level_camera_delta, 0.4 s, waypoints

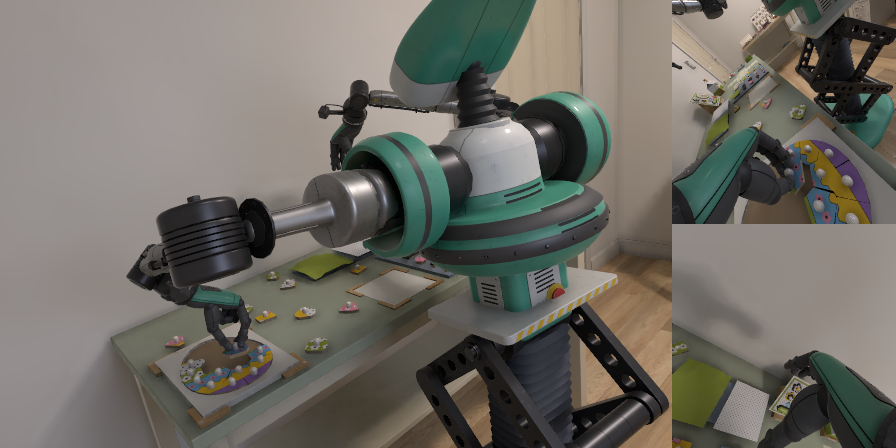R -11 231 1334, 0 100 0, -51 0 86, 96, tips 15 -12 123, 21 106 124, 4 106 125, -13 107 122, -28 104 102. L -280 445 816, 1 100 -1, -83 0 -56, 6, tips 15 -36 124, 24 -58 125, 6 -56 125, -10 -41 61, -22 -40 55. Base. Camera 1354, -5 28 96, 99 17 0

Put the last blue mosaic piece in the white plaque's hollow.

R500500500 L498512499499500501494t500497499i500501500m500502499r500500500l500500500 B500500500
